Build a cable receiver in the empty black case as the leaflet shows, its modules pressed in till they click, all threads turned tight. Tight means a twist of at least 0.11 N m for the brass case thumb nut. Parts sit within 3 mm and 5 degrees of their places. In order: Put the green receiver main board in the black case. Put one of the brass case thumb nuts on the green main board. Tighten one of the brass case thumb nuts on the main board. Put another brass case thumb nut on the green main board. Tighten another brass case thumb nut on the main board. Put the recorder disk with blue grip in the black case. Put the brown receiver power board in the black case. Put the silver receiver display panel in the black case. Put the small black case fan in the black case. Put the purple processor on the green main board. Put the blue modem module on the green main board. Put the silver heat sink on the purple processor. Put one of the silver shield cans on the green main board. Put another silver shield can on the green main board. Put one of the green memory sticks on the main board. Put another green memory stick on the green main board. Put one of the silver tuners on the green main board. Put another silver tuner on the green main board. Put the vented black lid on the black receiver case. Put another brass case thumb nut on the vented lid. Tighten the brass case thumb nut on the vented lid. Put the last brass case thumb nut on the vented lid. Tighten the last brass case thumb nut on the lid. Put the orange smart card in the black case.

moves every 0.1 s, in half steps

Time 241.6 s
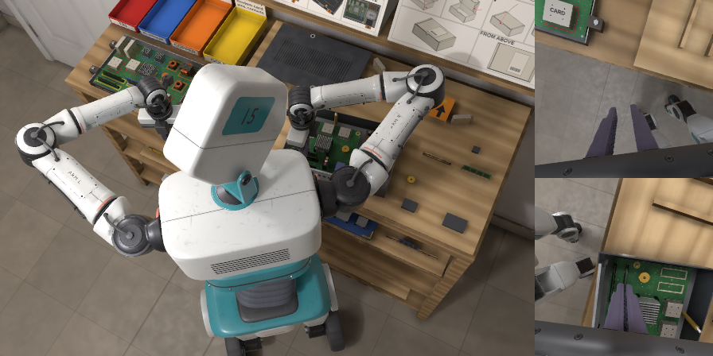C563 R494847444500600500534500594003e568765439 L401837451500600499600500493026e344752405

hold
hold
R500512503
R500524503
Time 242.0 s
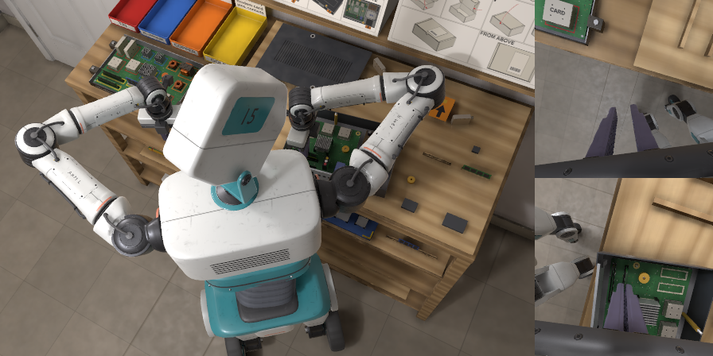C563 R494849444500600500534500594003e568765439 L401837451500600499600500493026e344752405

R500526503500498500500
R498520501
R500520500
R502528499
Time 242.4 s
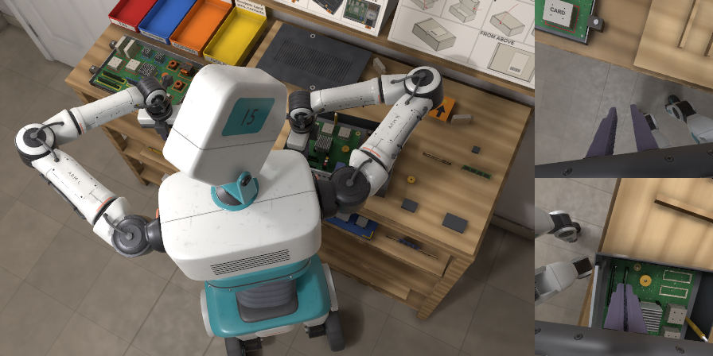C563 R494852444500600501533499594003e567767439 L401837450500600500600500493026e344752405

R503532497
R503532497
R503538497
R503542495
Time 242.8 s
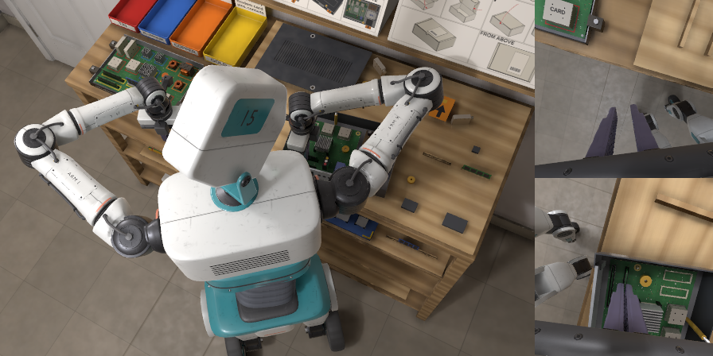C563 R494852444500600502533499594003e567768439 L401837450500600500600500493026e344752405

hold
R503542495
hold
hold
R502524499
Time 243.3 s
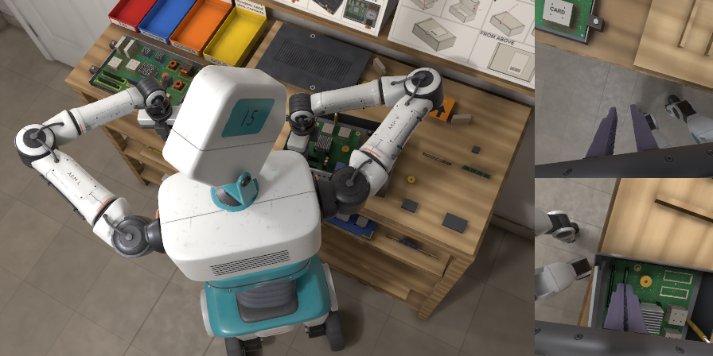C563 R494853444499600502533498594003e568768439 L401837450500600500600500493026e344752405

R501508502
R501500502
R501496502
R501494502
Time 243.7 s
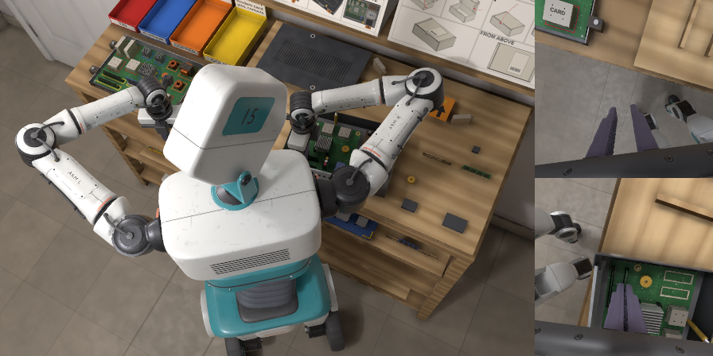C563 R494853444499600500533500594003e568768439 L401837451500600499600500493026e344752405

hold
hold
R501494502500500497510
hold
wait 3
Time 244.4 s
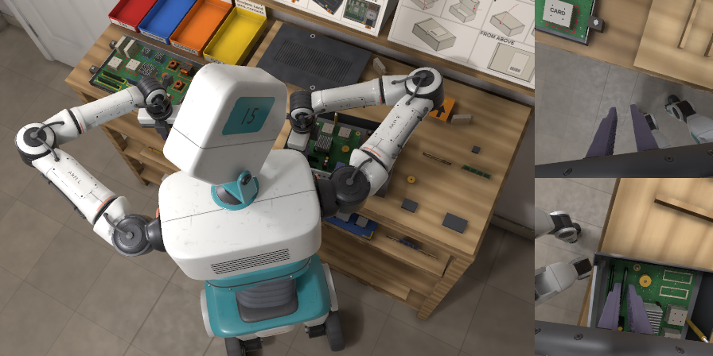C563 R494852445499600500533500594013e568768439 L401837451500600499600500493026e344752405

hold
R500492500
R500474500e499482498
R510470496
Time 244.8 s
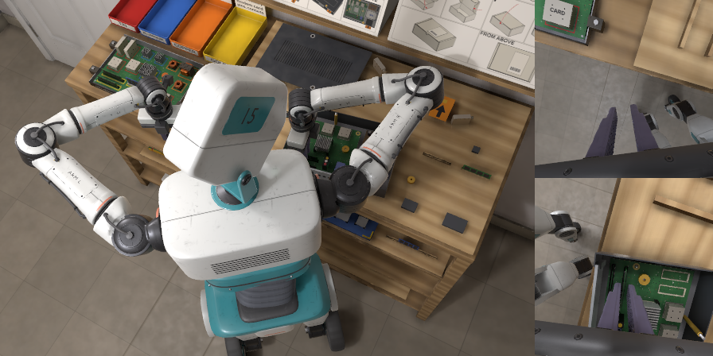C563 R494849445500600500533500594013e568766439 L401837451500600499600500493026e344752405

R529478494
R557488493
R583492489
R599494486
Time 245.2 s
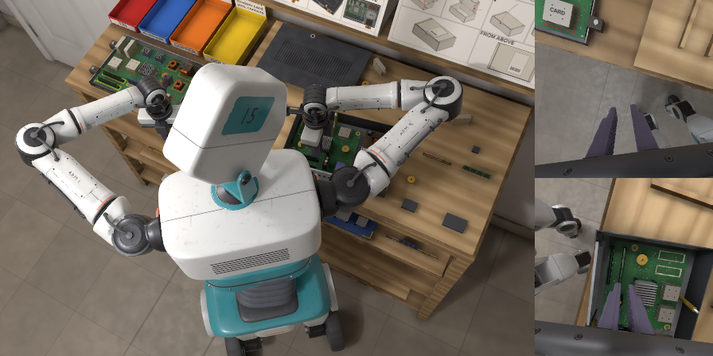C563 R506845443500600500533500594013e579766428 L401837451500600499600500493026e344752405

R603494485
R603494484
R602494486
R604494486
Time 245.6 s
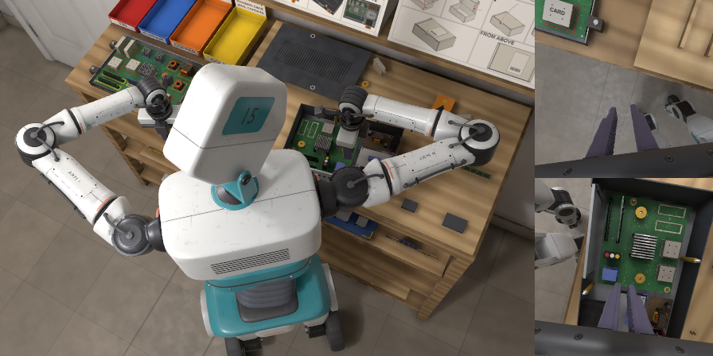C563 R529844440499600500533500594013e594773400 L401837451500600499600500493026e344752405

R604494486
R604494486499502498500e510536390
R604494486499504498500e501536401
R603496487500510497500e495528415
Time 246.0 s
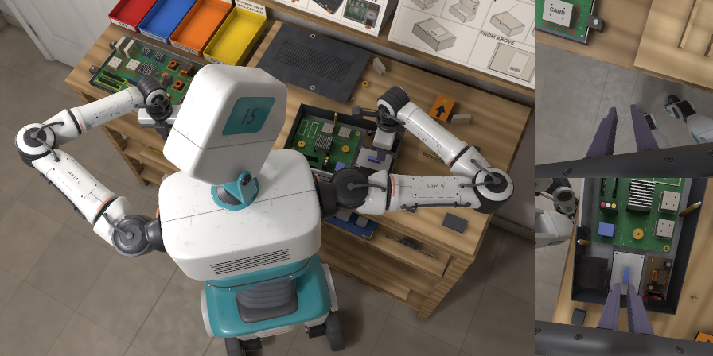C563 R552842436499600500535500594013e597780375 L401837451500600499600500493026e344752405

R604498486500516497500e489522427
R604500486499518498500e489514438
R604504486499516498500e488514452
R604506486500510497500
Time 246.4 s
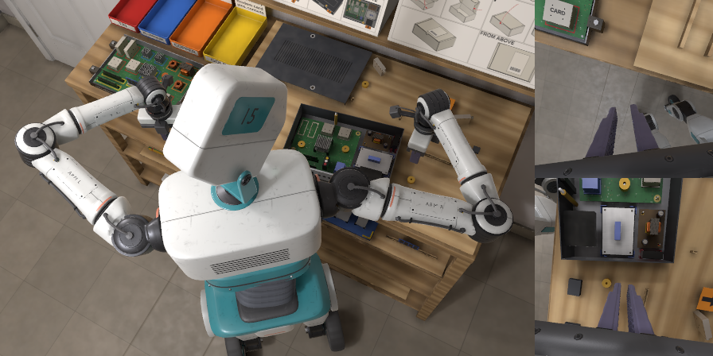C563 R575842433499600500546501589013e594784361 L401837451500600499600500493026e344752405

R602508486500504497500
R602508486e494500481
R603508487e496502490
R603510487e498504494
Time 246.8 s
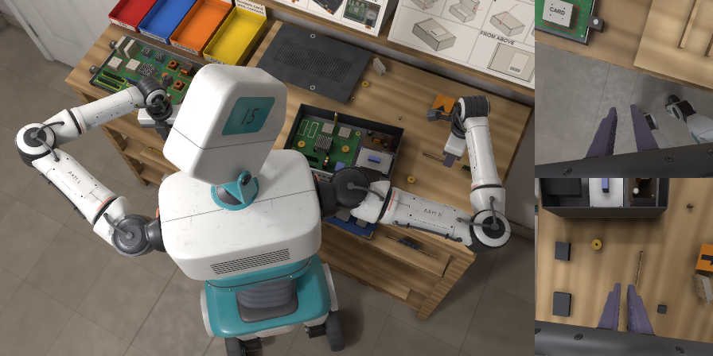C563 R598844430499600500547501588013e592785355 L401837451500600499600500493026e344752405

R602510486e500500500
R581514490
R551520495
R524520497
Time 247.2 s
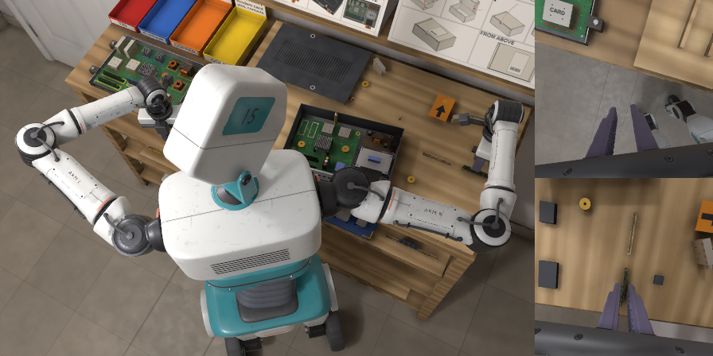C563 R616848427499600500547501588013e593785356 L401837451500600499600500493026e344752405

hold
hold
hold
hold
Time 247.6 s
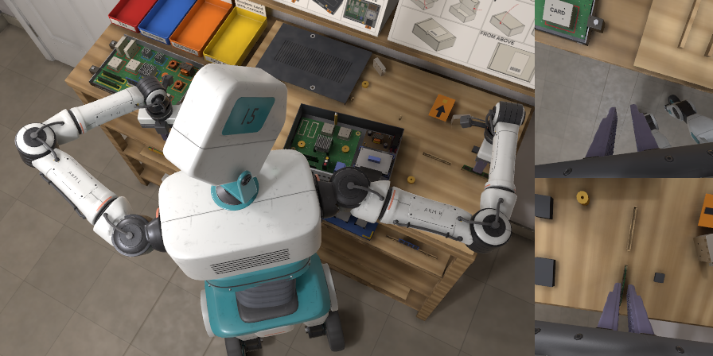C563 R617849427500600500547500588013e593785356 L401837451500600499600500493026e344752405

R500514500500502500500
R499528498
R499532498
R499528498e497510497
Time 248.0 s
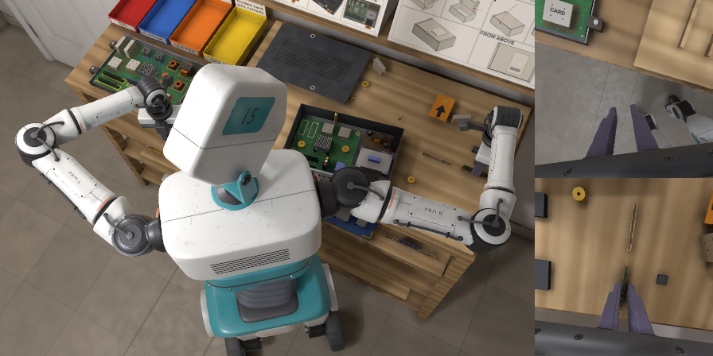C563 R616854427500600500548500588013e593785356 L401837451500600499600500493026e344752405

R500516500
hold
hold
R500500500500500500487
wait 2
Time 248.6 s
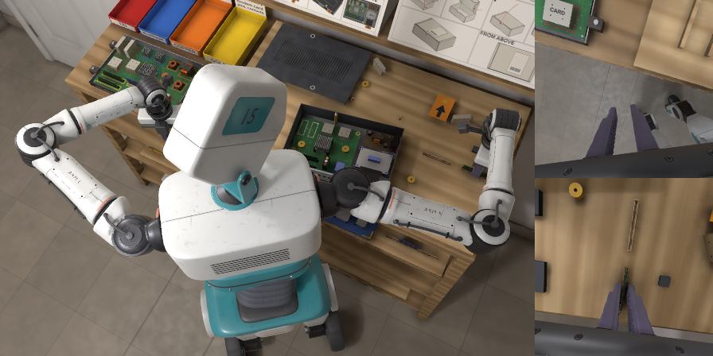C563 R617856427500600500548500588013e592786356 L401837451500600499600500493026e344752405

hold
hold
hold
hold
hold
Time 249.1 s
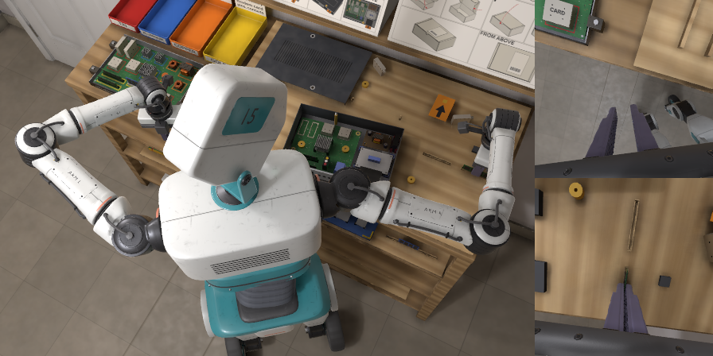C563 R617856427500600500548500588003e592786356 L401837451500600499600500493026e344752405

R500496500
R500486500
R496474501
R479472503
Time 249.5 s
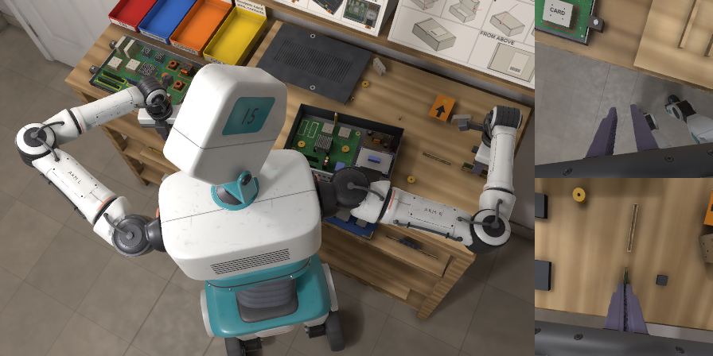C563 R616852427500600500548500588003e592785355 L401837451500600499600500493026e344752405

R456476504
R429474506e496506493
R407470509500500500500e497506497
R396468511e501500504
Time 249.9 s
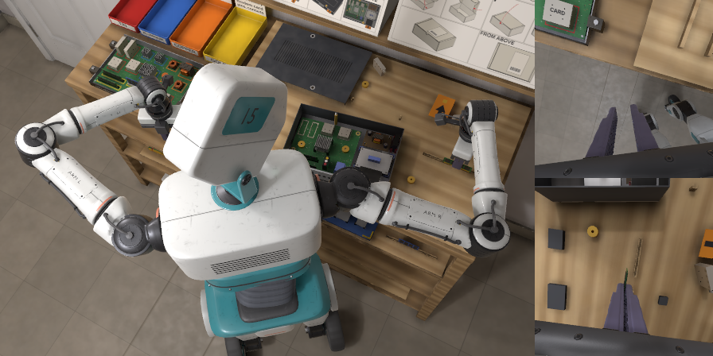C563 R598846429501600500548499588003e592785354 L401837451500600499600500493026e344752405

R394468510e504500510
R396470511
R394470512e512478532
R394470510e514472541
